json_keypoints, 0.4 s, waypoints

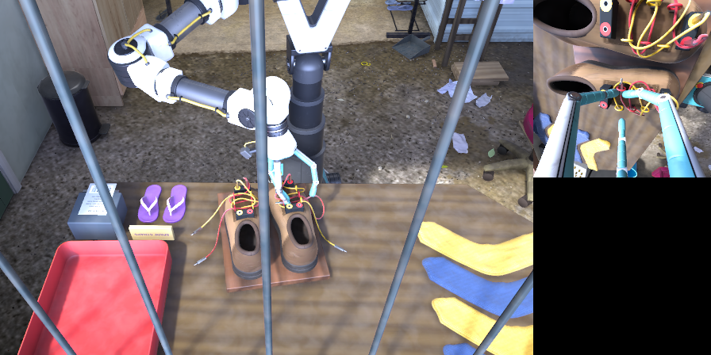R 510 -152 916, 23 13 -96, -90 40 -16, 42, tips 0 -14 199, 6 4 198, -52 30 200. Base. Camera 1298 -304 1835, -69 8 -72, 14 99 -2
{"arm": {"points": [482.0, -168.2, 1031.8, 537.5, -164.6, 921.1, 481.9, -140.2, 911.1], "thumb": [0.0, -13.8, 199.1], "index": [6.4, 3.9, 198.2], "middle": [-52.2, 30.0, 199.6]}, "base": [0.0, 0.0, 0.000]}

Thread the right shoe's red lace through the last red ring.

{"arm": {"points": [483.0, -169.1, 1030.9, 537.3, -165.1, 920.0, 484.1, -141.7, 910.5], "thumb": [0.0, -7.9, 200.6], "index": [7.3, 4.2, 199.5], "middle": [-52.3, 30.0, 199.5]}, "base": [0.0, 0.2, 0.000]}
